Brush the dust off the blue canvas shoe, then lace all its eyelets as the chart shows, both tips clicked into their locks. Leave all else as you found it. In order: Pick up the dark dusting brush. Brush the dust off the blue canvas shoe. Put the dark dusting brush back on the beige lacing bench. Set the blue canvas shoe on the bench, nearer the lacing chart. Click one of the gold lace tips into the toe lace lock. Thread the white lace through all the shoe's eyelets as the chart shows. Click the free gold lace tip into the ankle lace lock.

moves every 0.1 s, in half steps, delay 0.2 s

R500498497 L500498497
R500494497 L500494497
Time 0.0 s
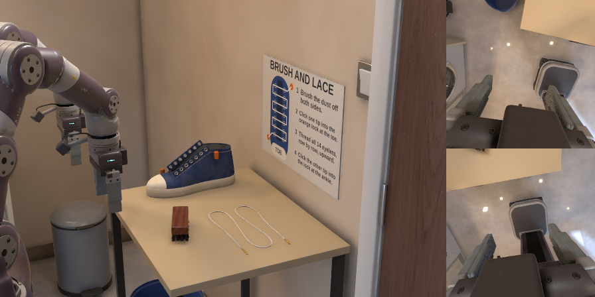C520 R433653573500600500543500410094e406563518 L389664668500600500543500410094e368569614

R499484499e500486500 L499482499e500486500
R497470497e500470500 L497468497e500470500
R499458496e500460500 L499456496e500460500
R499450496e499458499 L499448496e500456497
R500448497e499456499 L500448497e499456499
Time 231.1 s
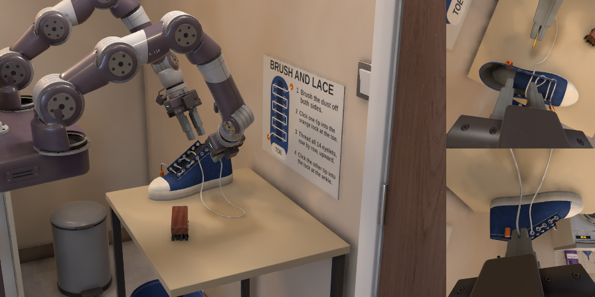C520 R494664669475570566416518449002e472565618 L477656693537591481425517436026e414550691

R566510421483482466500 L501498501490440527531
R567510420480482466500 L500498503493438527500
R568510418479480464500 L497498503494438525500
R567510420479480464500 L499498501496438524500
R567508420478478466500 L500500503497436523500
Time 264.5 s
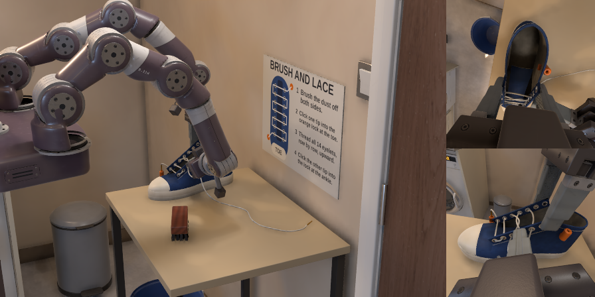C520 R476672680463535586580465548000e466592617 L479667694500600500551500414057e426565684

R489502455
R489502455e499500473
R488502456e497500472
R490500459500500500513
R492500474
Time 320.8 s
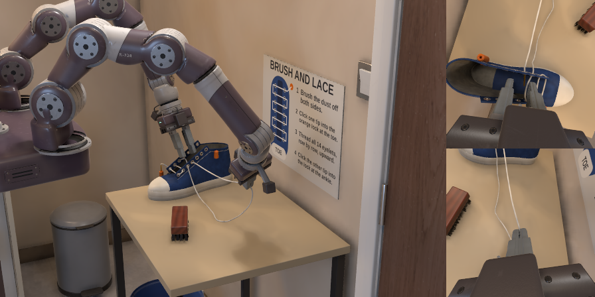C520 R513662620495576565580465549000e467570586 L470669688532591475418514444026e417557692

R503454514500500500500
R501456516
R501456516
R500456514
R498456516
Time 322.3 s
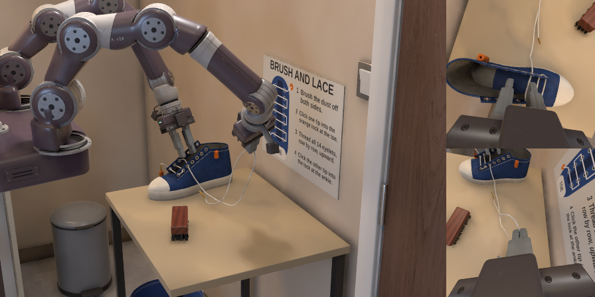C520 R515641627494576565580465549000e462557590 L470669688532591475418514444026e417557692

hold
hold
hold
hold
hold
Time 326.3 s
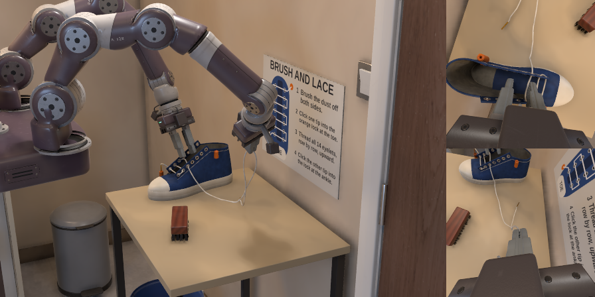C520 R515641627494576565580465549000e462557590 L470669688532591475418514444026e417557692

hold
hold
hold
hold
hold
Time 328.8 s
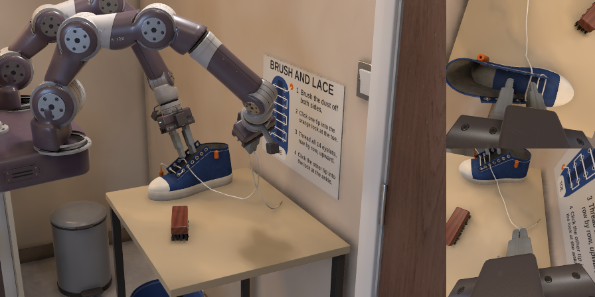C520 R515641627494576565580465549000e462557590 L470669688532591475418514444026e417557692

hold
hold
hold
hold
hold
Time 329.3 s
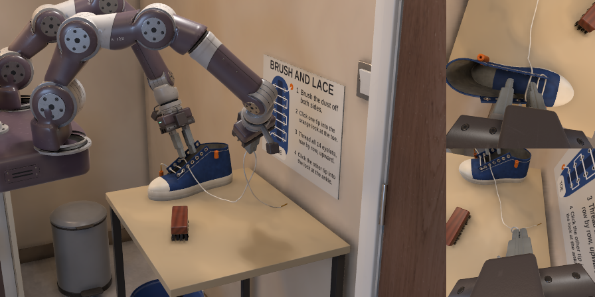C520 R515641627494576565580465549000e462557590 L470669688532591475418514444026e417557692

hold
hold
hold
hold
hold
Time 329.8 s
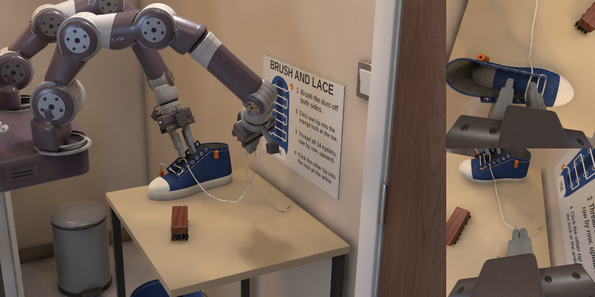C520 R515641627494576565580465549000e462557590 L470669688532591475418514444026e417557692

hold
hold
hold
hold
hold
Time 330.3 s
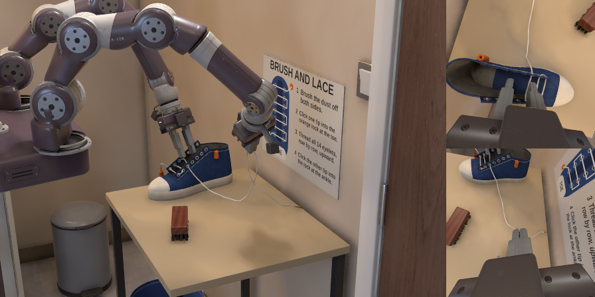C520 R515641627494576565580465549000e462557590 L470669688532591475418514444026e417557692

hold
hold
hold
hold
hold
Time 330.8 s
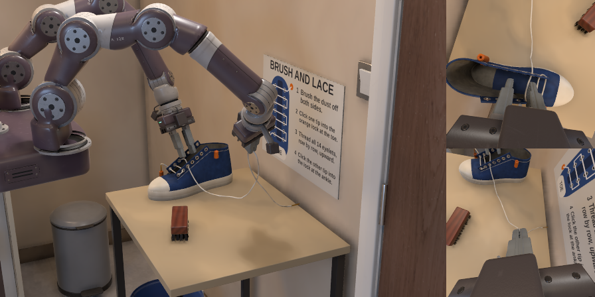C520 R515641627494576565580465549000e462557590 L470669688532591475418514444026e417557692

hold
hold
hold
hold
hold
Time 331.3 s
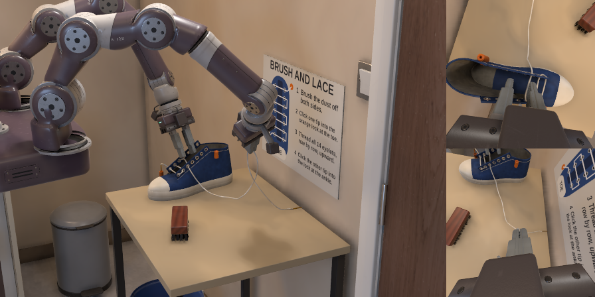C520 R515641627494576565580465549000e462557590 L470669688532591475418514444026e417557692

hold
hold
hold
hold
hold
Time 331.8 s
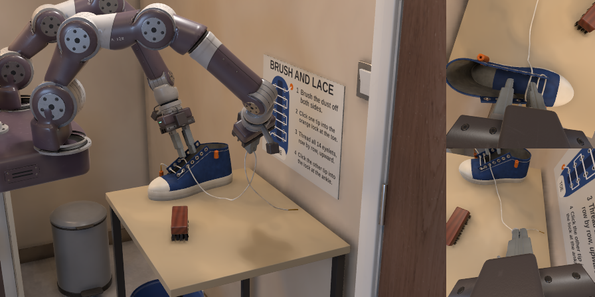C520 R515641627494576565580465549000e462557590 L470669688532591475418514444026e417557692

hold
hold
hold
hold
hold
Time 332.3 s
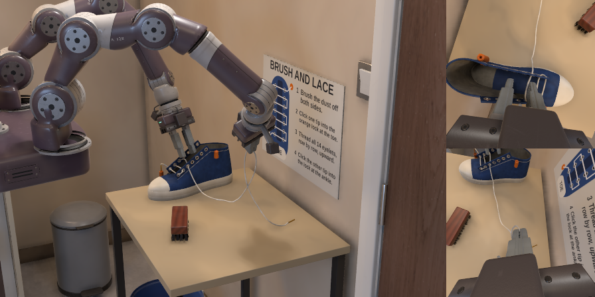C520 R515641627494576565580465549000e462557590 L470669688532591475418514444026e417557692

hold
hold
hold
hold
hold
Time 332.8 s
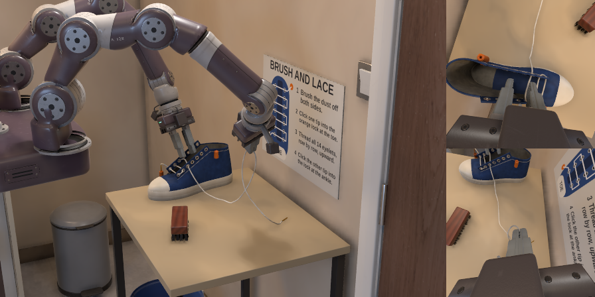C520 R515641627494576565580465549000e462557590 L470669688532591475418514444026e417557692

hold
hold
hold
hold
hold
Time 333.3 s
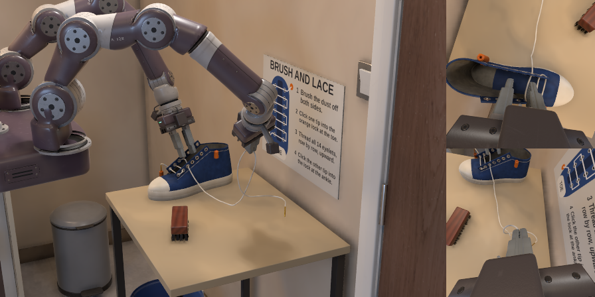C520 R515641627494576565580465549000e462557590 L470669688532591475418514444026e417557692

hold
hold
hold
hold
hold
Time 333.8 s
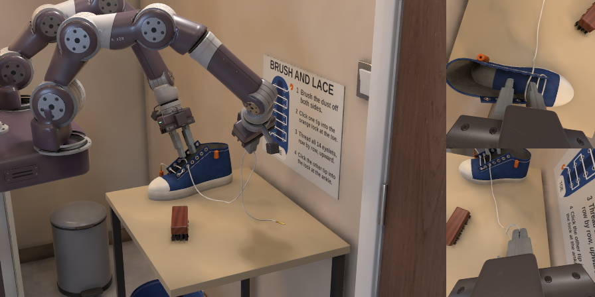C520 R515641627494576565580465549000e462557590 L470669688532591475418514444026e417557692

hold
hold
hold
hold
hold
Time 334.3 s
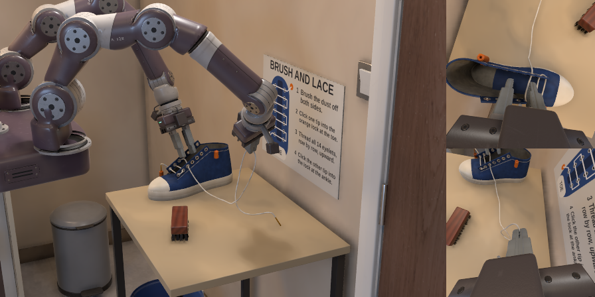C520 R515641627494576565580465549000e462557590 L470669688532591475418514444026e417557692

hold
hold
hold
hold
hold
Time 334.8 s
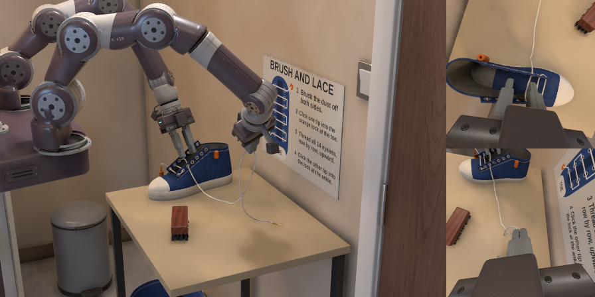C520 R515641627494576565580465549000e462557590 L470669688532591475418514444026e417557692

hold
hold
hold
hold
hold
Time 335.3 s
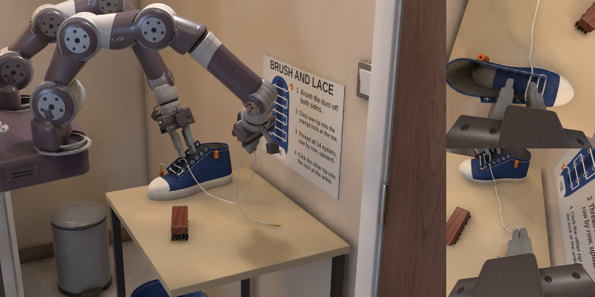C520 R515641627494576565580465549000e462557590 L470669688532591475418514444026e417557692

hold
hold
hold
hold
hold
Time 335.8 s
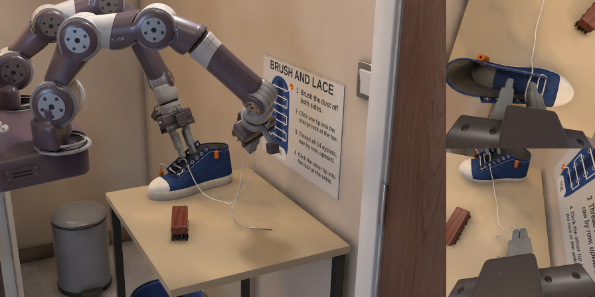C520 R515641627494576565580465549000e462557590 L470669688532591475418514444026e417557692

hold
hold
hold
hold
hold
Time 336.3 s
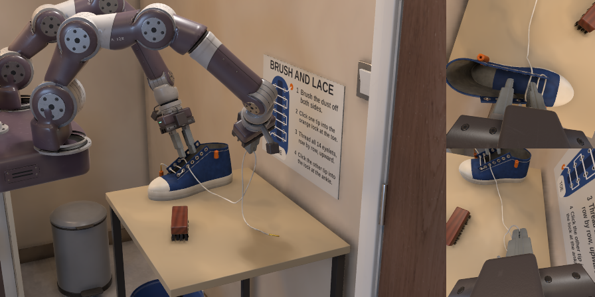C520 R515641627494576565580465549000e462557590 L470669688532591475418514444026e417557692

hold
hold
hold
hold
hold
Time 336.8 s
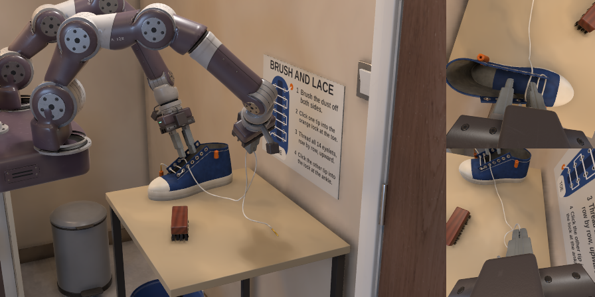C520 R515641627494576565580465549000e462557590 L470669688532591475418514444026e417557692

hold
hold
hold
hold
hold
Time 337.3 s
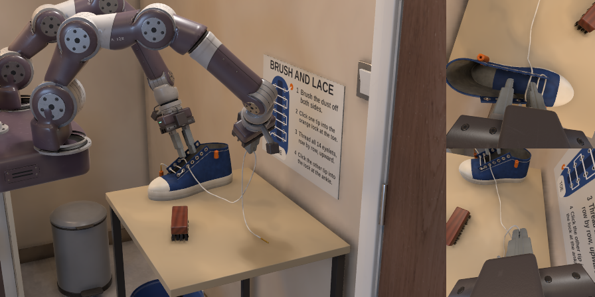C520 R515641627494576565580465549000e462557590 L470669688532591475418514444026e417557692

hold
hold
hold
hold
hold
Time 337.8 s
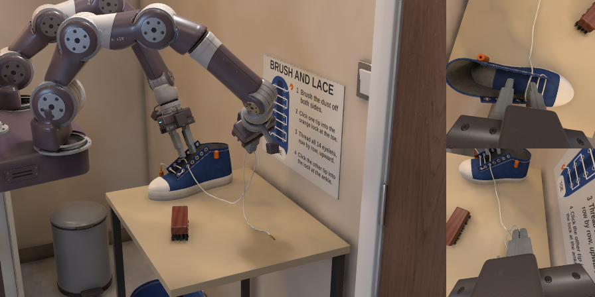C520 R515641627494576565580465549000e462557590 L470669688532591475418514444026e417557692

hold
hold
hold
hold
hold
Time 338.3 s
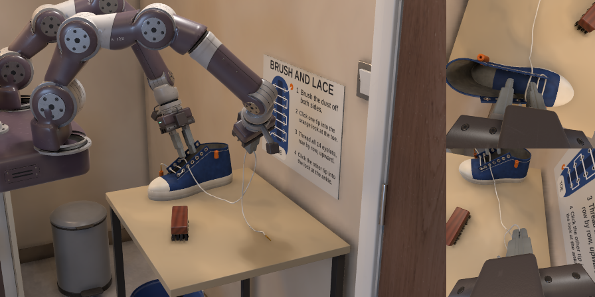C520 R515641627494576565580465549000e462557590 L470669688532591475418514444026e417557692

hold
hold
hold
hold
hold
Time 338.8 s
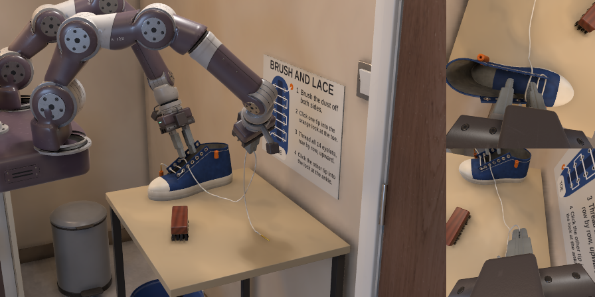C520 R515641627494576565580465549000e462557590 L470669688532591475418514444026e417557692

hold
hold
hold
hold
hold
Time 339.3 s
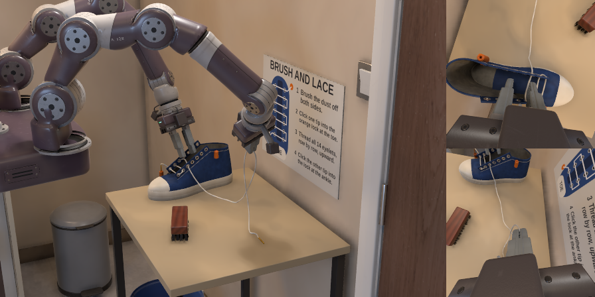C520 R515641627494576565580465549000e462557590 L470669688532591475418514444026e417557692

hold
hold
hold
hold
hold
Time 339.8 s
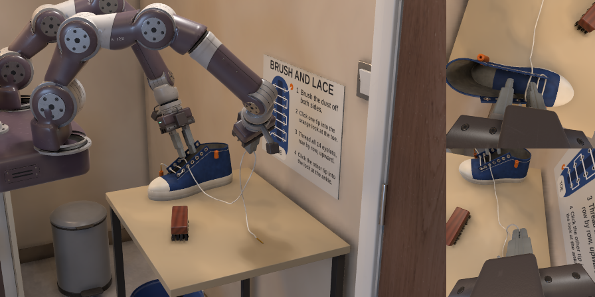C520 R515641627494576565580465549000e462557590 L470669688532591475418514444026e417557692

hold
hold
hold
hold
hold
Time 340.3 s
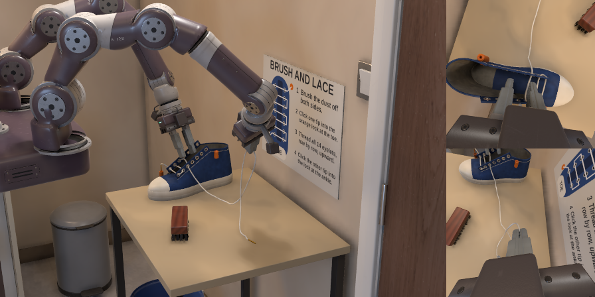C520 R515641627494576565580465549000e462557590 L470669688532591475418514444026e417557692

hold
hold
hold
hold
hold
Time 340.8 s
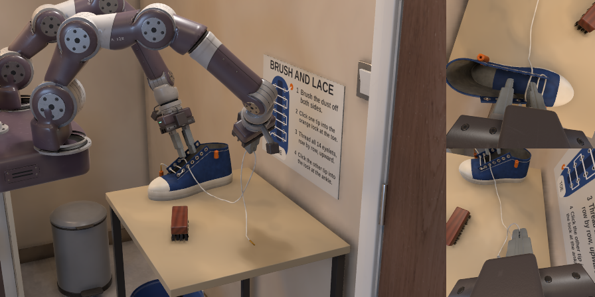C520 R515641627494576565580465549000e462557590 L470669688532591475418514444026e417557692

hold
hold
hold
hold
hold
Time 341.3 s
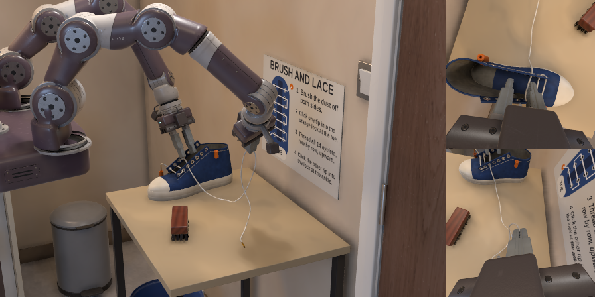C520 R515641627494576565580465549000e462557590 L470669688532591475418514444026e417557692

hold
hold
hold
hold
hold
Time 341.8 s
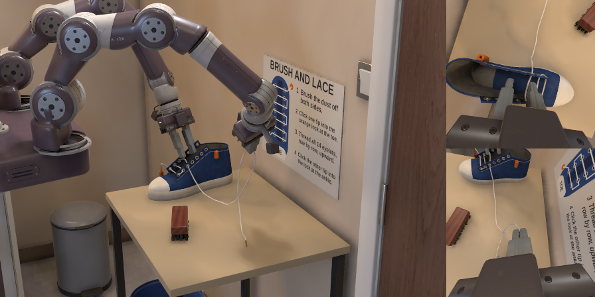C520 R515641627494576565580465549000e462557590 L470669688532591475418514444026e417557692

hold
hold
hold
hold
hold
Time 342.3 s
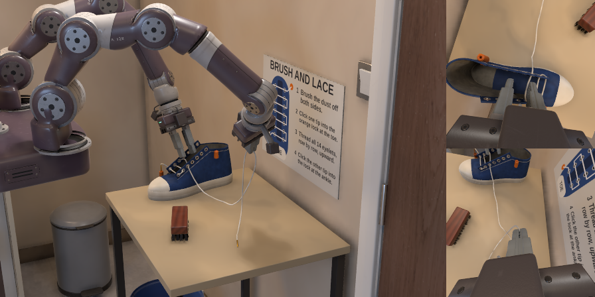C520 R515641627494576565580465549000e462557590 L470669688532591475418514444026e417557692

hold
hold
hold
hold
hold
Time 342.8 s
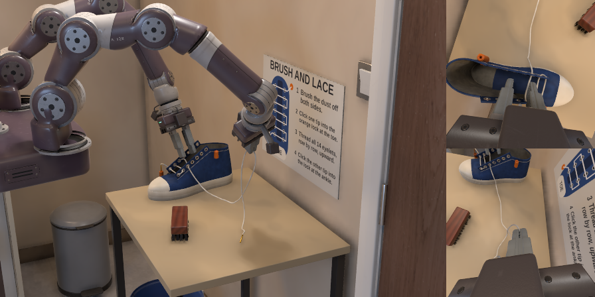C520 R515641627494576565580465549000e462557590 L470669688532591475418514444026e417557692

hold
hold
hold
hold
hold
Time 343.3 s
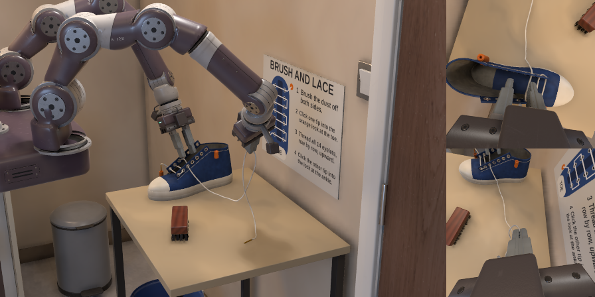C520 R515641627494576565580465549000e462557590 L470669688532591475418514444026e417557692

hold
hold
hold
hold
hold
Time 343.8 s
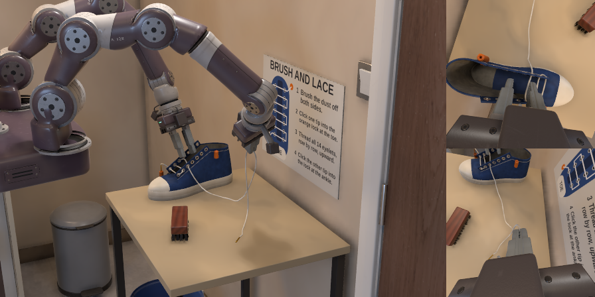C520 R515641627494576565580465549000e462557590 L470669688532591475418514444026e417557692

hold
hold
hold
hold
hold
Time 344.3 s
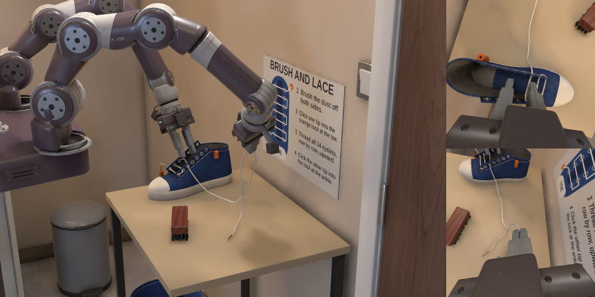C520 R515641627494576565580465549000e462557590 L470669688532591475418514444026e417557692

hold
hold
hold
hold
hold
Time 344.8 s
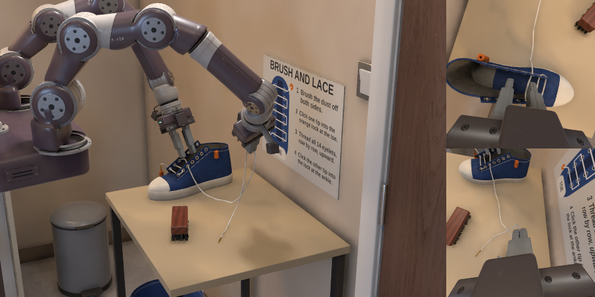C520 R515641627494576565580465549000e462557590 L470669688532591475418514444026e417557692

hold
hold
hold
hold
hold
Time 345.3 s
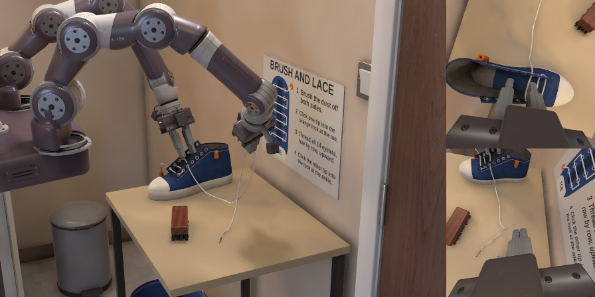C520 R515641627494576565580465549000e462557590 L470669688532591475418514444026e417557692

hold
hold
hold
hold
hold
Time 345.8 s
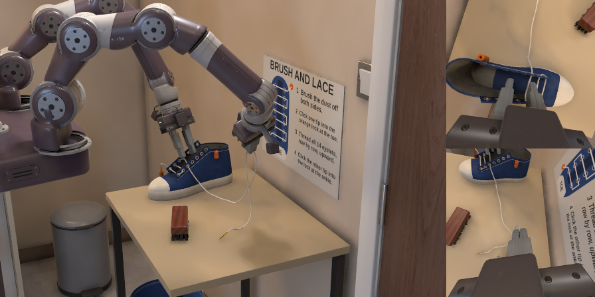C520 R515641627494576565580465549000e462557590 L470669688532591475418514444026e417557692

hold
hold
hold
hold
R483476486507498496500 L497470500
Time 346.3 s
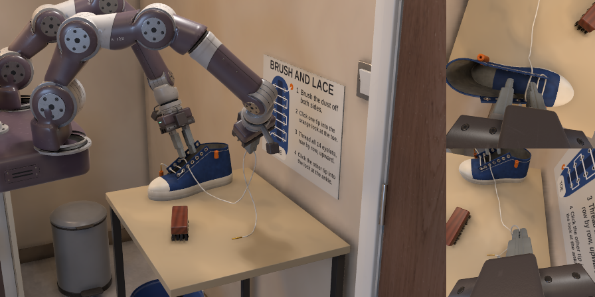C520 R515641627494576565580465549000e462557590 L470669688532591475418514444026e417557692

R471456470514496489500 L496442499
R462446464517496486500 L489434486503494506500
R463446466517494486500 L478442469504486513500
R468450467516494487500 L465458447507474524500
R469454469514496489500 L455472429508464534500
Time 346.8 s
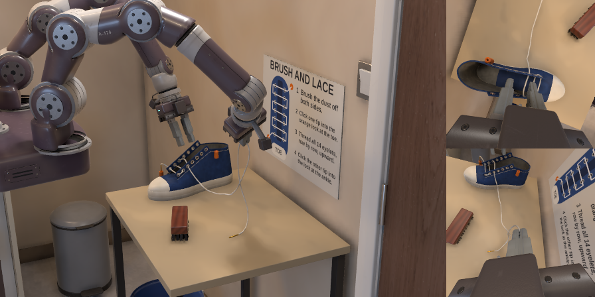C520 R510633620499570572576454546000e456552586 L469658686531592477420512441026e413550689

R469454469514496489500 L451478416514458537500
R468452467516494487500 L447478412518454538504
R466450466516494487500e469488480 L462482413514460526500
R465448467517496486500e468488481 L486490418504474507500
R469448471516496487500e469490486 L512500418493488490500e499500476
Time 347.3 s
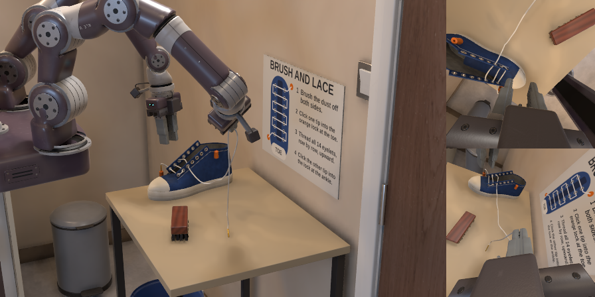C520 R502620611503559581567439542000e447546580 L458651666507600495444500417030e409540672

R473450476513496490500 L533506420483498477500e507506470
R482456484510496493500 L546512421479502470500
R487464493 L549512421479504467500
R494468497 L547510423479504467500
R497470500500500500500 L546506427480504469500
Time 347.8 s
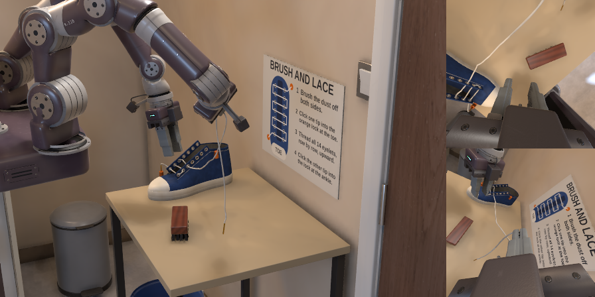C520 R496608605507549587560429536000e439543577 L465653644523596486450499413030e409542661

R496470501 L546506432483504469500
R496470501 L544506431483504469500
R496470501 L543506430480502469500
R496470501 L544508428479502467500
R497468500 L539506434482502470500
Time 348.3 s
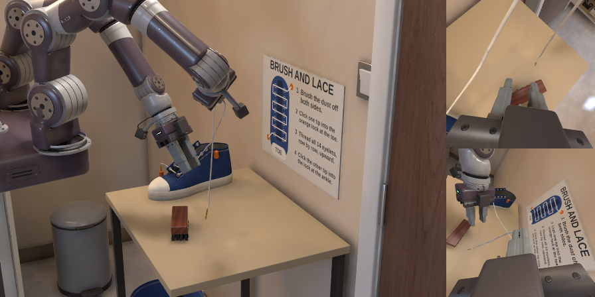C520 R496600604507549587560429536000e436540578 L478656625547583471448500415030e408553655

R499468501 L519502462490502482500
R499472501
R496484501
R497492500 L499498501
hold
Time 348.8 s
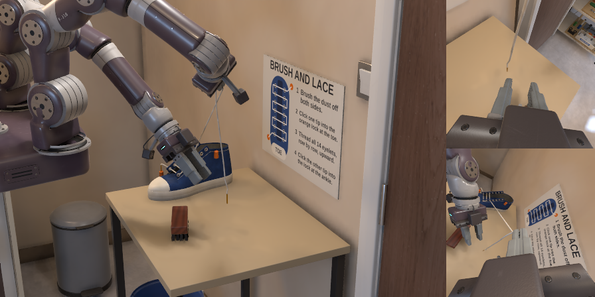C520 R496593604506549587560429536000e434537579 L485657614559571463447500415030e401571654

hold
R497498500
hold
hold
hold
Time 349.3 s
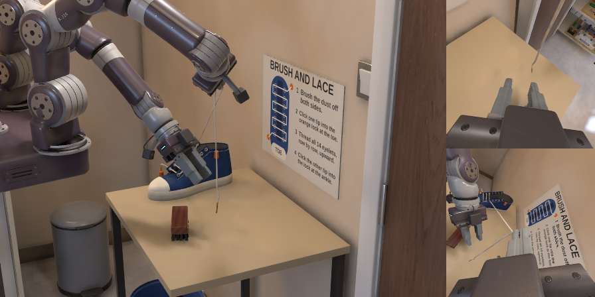C520 R496593604506549587560429536000e434537579 L485657614559571463447500415030e400572654

hold
hold
hold
hold
hold
